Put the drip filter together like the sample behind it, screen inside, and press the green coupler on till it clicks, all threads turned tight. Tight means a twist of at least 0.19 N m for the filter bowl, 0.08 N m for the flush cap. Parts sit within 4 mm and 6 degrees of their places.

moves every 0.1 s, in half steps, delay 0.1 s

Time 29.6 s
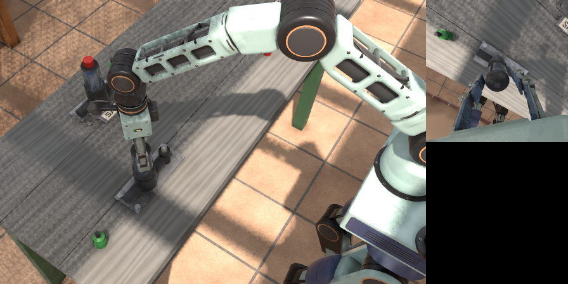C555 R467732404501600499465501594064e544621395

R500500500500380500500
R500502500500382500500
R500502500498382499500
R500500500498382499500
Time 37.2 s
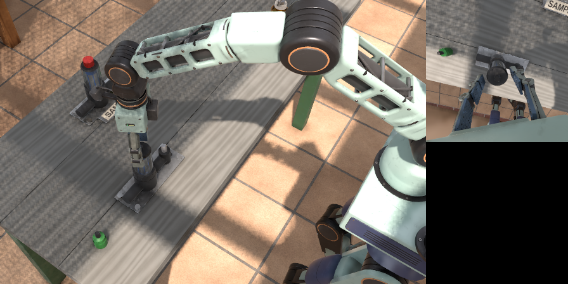C555 R467725404500600499504501600064e544620385

R546418531501476498500
R571434548501474498497
R586452563500474500500
R597468577500474500500
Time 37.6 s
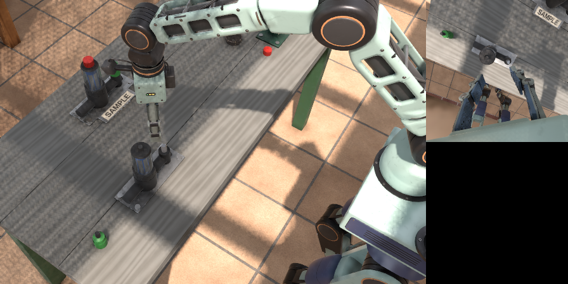C555 R479708412500600499485501599061e554608387

R596482581499472497500
R593494588499472497500
R588506595501472498500
R582518599501472498500
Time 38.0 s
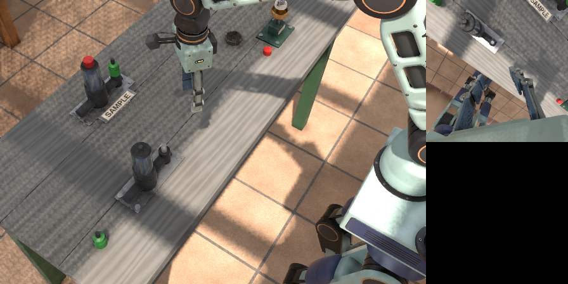C555 R499705430500600499465501594061e569598394

R575528602501472498497
R569536602501474498500
R562544603501474498500
R558548603500474500500
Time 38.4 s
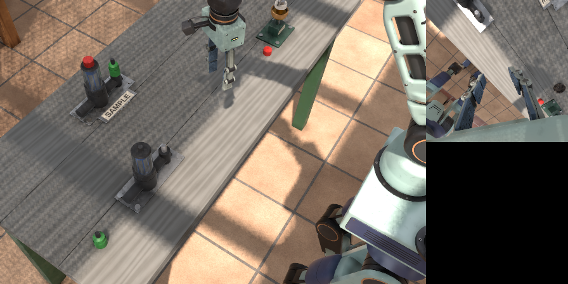C555 R516712452500600499447501585058e573597403

R556554603500474500500
R555552600502474501500
R554552602502474501500e508532573
R556552603502474501497
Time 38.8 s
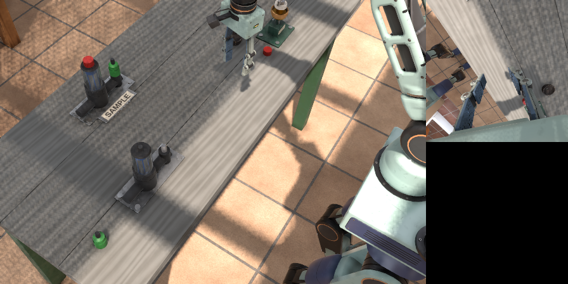C555 R528723475500600498431501572058e573603417

R556554603502474501500
R556554603503474499496
R556552603502476501500
R558554603500476500500
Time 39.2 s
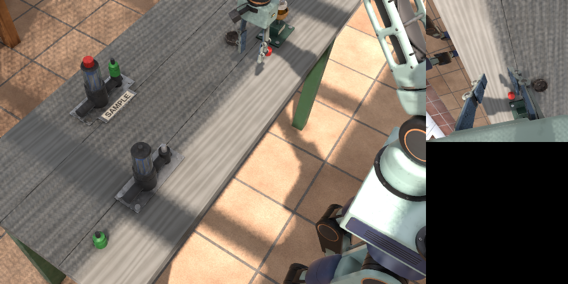C555 R540735497500600499418501557054e575613434

R556552603500474500500
R553552599502474501500
R551548594502476501500
R543540577502482501500
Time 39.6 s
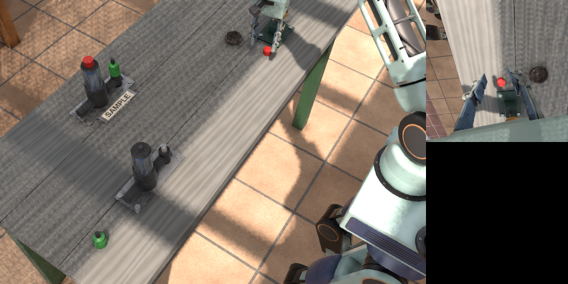C555 R553747519500600498409501541054e580628450

R529528554504488502500
R514514528504492502500
R504504511
R501500503501500498500
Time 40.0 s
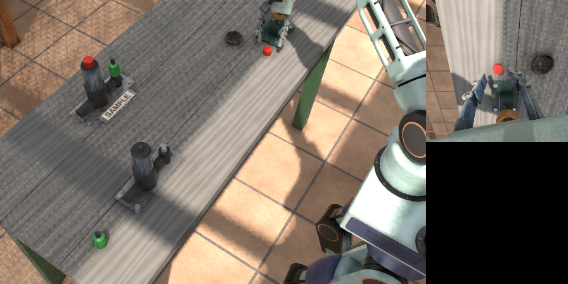C555 R558752530499600498405500532054e585640458

hold
hold
R498510499
R496522498502500501492
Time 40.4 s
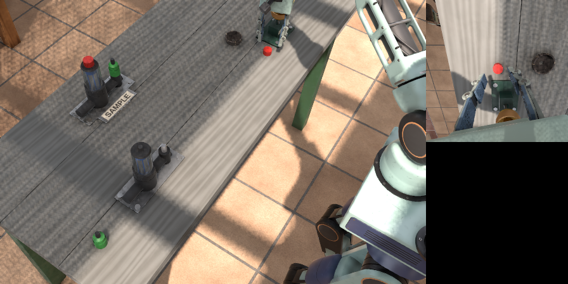C555 R558752530500600499405501532054e584640458

R496536498
R496544498500500500488
R498540499
R498526499
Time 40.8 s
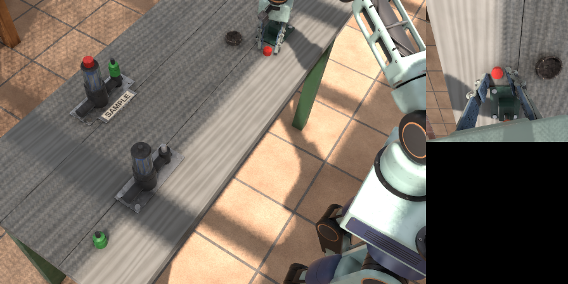C555 R557760529500600499405500532042e583644459

R500512500
hold
hold
R500500500500500500480
hold
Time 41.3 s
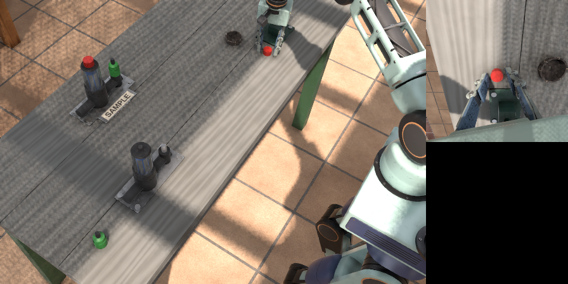C555 R557763529500600499405500533042e583646460

hold
hold
hold
hold
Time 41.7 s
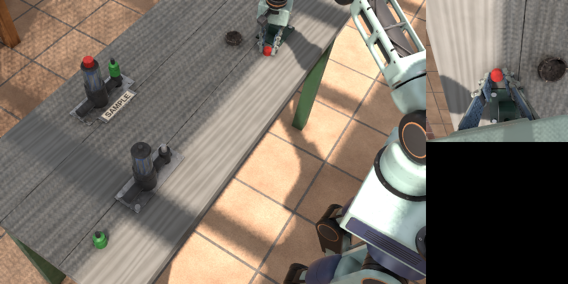C555 R557763529500600499405500533026e583646460

R500500500500500500495
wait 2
R500484500
R496464494500492500500
R479448469500464500500
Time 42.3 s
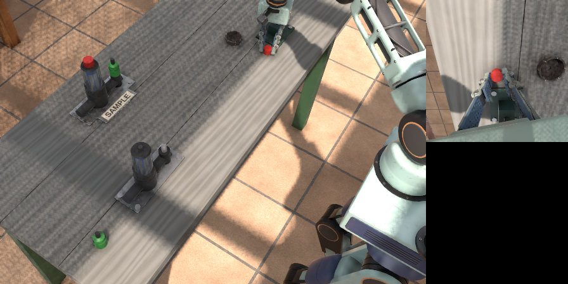C555 R557760529500600499405500532026e583645460

R460442441500432500500
R445444422500408500500e503426462
R437450409498394499500e505434463
R436456407498390499500e504444465
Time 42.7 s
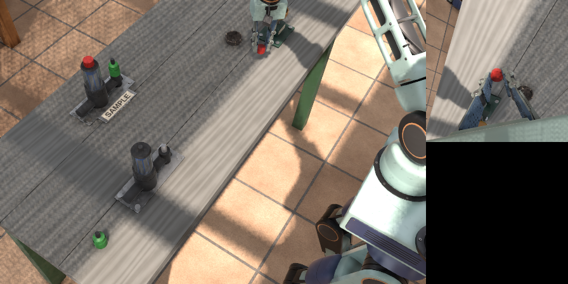C555 R548748516500600500403500476026e583631453

R434454406498388499500e504448465
R434454406498386499500e505456467
R434454406498386499500e504462471
R434456406498388499500e503468473
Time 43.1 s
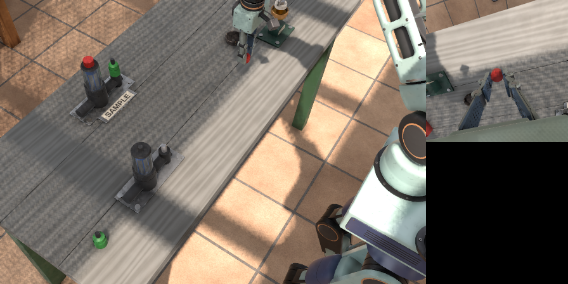C555 R533738495500600500455500411026e584619445

R436456407498390499500
R436456407498390499500
R435456409497390501500
R434456406497388501500
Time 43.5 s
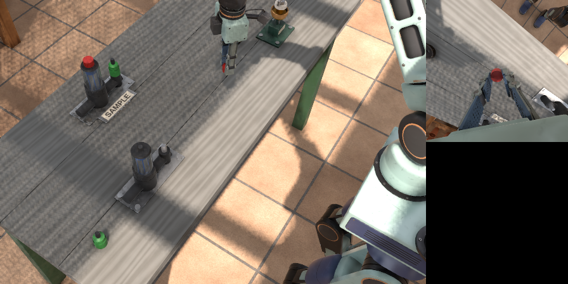C555 R519728474500600500537500407026e584612439

R435456404498386499500
R434460406498388499500
R434464406497388501500
R435470404497388501500e474514500
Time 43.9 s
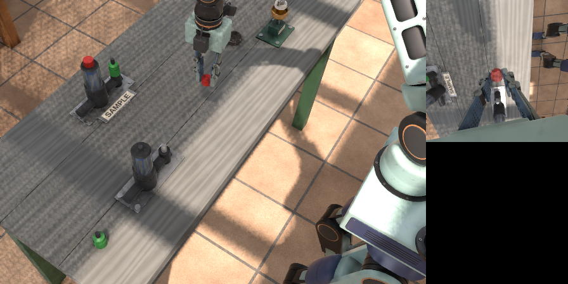C555 R504719454501600499595499469026e581611435

R435476404500390500500e467522501
R431480403500388500500
R431486403500386500500
R431492403497386501500
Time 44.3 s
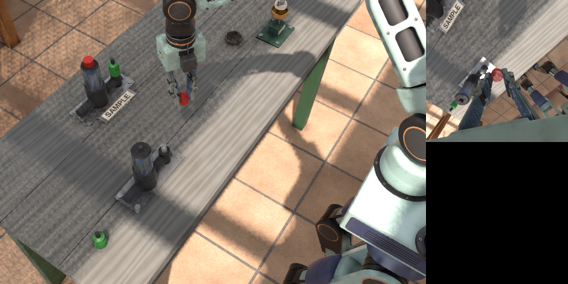C555 R489713432501600499586499552026e573615435

R433498403497390501500
R435504404499392502500
R439508410499400502500
R456506435499428502500
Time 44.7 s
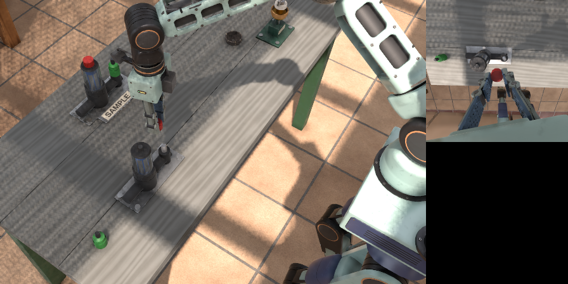C555 R475713411502600500520500598026e559624430

R473506462499456502500
R488502482499478502500
hold
R500500500
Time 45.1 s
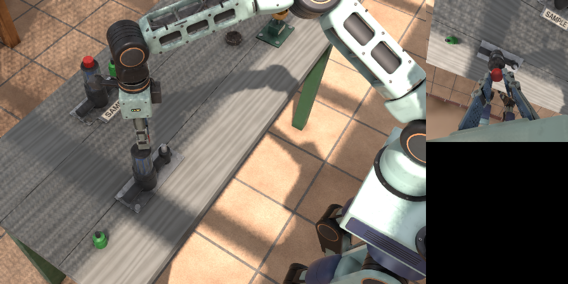C555 R470714404501600500490500599026e552629426

hold
R500502500500500500500
R496508500
R488516502
